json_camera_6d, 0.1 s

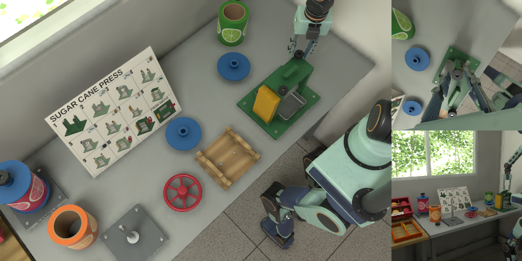R 341 -258 1191, 1 41 91, 100 6 -4, 40. Base. Camera 1982, -1 -41 -91
{"arm": {"position": [0.341, -0.258, 1.191], "rotation": [0.071, -0.912, 0.405, 0.997, 0.060, -0.038], "gripper": 0.040}, "base": [0.000, 0.000, 0.000]}

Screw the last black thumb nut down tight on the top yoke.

{"arm": {"position": [0.341, -0.258, 1.192], "rotation": [0.040, -0.913, 0.406, 0.999, 0.033, -0.026], "gripper": 0.040}, "base": [0.000, 0.000, 0.000]}
